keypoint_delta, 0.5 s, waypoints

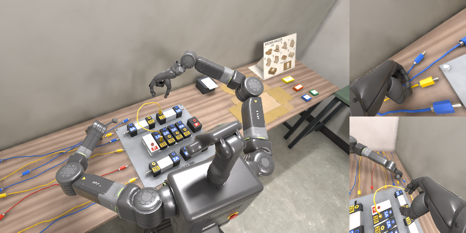R -4 711 739, -7 95 -30, -97 0 23, 44, tips 14 17 125, 24 76 125, 7 76 125, -10 40 66, -21 39 59. L -349 1064 703, 3 100 -3, 65 -4 -76, 0, tips 18 -39 107, 19 -53 109, 6 -44 74, -10 -40 66, -21 -39 60. Base. Camera 1863, 7 76 64, 100 -10 0

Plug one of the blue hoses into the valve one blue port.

R500501500504499500495499502t500500500i500500500m500500500r500501499l500500499 L500420501500500498500500498t501492495i501510494m500500496r500500496l501499496 B500500500
